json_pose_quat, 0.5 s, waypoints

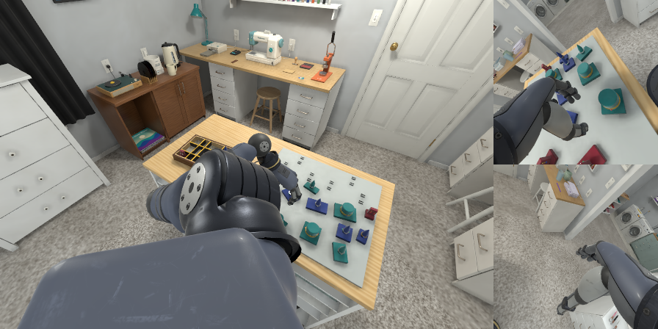R 496 -113 1293, 0 0 -100, 100 0 0, 96, tips 15 -12 123, 21 106 124, 4 106 125, -13 107 122, -28 104 102. L 265 450 954, 0 0 -100, -81 59 0, 48, tips 15 -15 125, 24 -78 126, 7 -79 125, -10 -40 66, -21 -39 59. Base. Head 79 46. Camera 65 79 1541, 13 68 -72, 98 -19 0
{"right": {"position": [0.496, -0.113, 1.293], "rotation": [0.000, 0.707, 0.707, 0.000], "gripper": 0.096, "thumb": [0.015, -0.012, 0.123], "index": [0.021, 0.106, 0.124], "middle": [0.004, 0.106, 0.125], "ring": [-0.013, 0.107, 0.122], "little": [-0.028, 0.104, 0.102]}, "left": {"position": [0.265, 0.450, 0.954], "rotation": [0.001, 0.454, -0.891, -0.001], "gripper": 0.048, "thumb": [0.015, -0.015, 0.125], "index": [0.024, -0.078, 0.126], "middle": [0.007, -0.079, 0.125], "ring": [-0.010, -0.040, 0.066], "little": [-0.021, -0.039, 0.059]}, "base": [0.000, 0.000, 0.000], "head": [1.382, 0.805]}

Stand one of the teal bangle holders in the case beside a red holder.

{"left": {"position": [0.333, 0.353, 0.946], "rotation": [0.001, 0.182, -0.983, 0.000], "gripper": 0.047, "middle": [0.006, -0.079, 0.125]}, "head": [1.381, 0.806]}
